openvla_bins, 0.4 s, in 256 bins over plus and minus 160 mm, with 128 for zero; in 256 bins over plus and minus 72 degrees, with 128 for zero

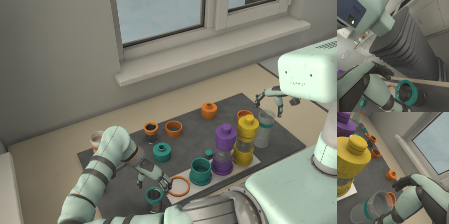R 357 -9 1082, 2 76 65, -74 -43 52, 74, tips 13 -4 104, 17 83 105, 3 83 105. L -45 232 922, 3 76 65, -98 -12 18, 72, tips 13 3 105, 18 -82 105, 4 -82 105. Base. Camera 886, -3 -76 -65

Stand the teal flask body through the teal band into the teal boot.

127 133 133 128 128 128 217 128 132 128 128 126 128 128 125 128 128 128 128 128 128 128 228 128 128 128 128 128 128 128 128 128 128 128 128
